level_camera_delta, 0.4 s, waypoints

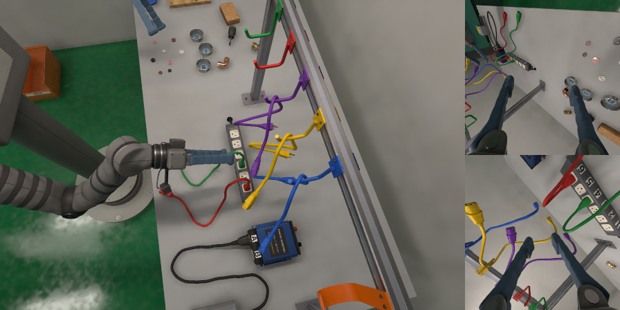R 0 669 236, 93 33 12, -35 80 49, 40. L -237 678 703, 47 71 -53, -4 61 79, 124. Camera 910, 3 94 34, 100 -3 0

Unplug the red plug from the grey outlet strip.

R479552455554526525500 L500500500
